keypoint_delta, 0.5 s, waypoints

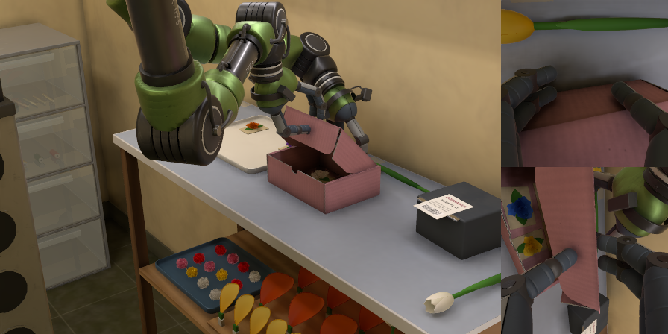R 93 497 1358, 58 72 39, 60 -70 40, 19, tips 0 -16 143, 12 20 145, -12 20 145. L 188 606 1428, 26 96 -14, 40 -23 -88, 55, tips 0 36 145, 12 -35 147, -12 -36 147. Base. Camera 651, -2 40 92, 100 4 0

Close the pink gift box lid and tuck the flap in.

R464562476537461524527441518t500497501i500501501m500501501 L500500500498501504502499496t500500500i500500500m500500500 B500500500
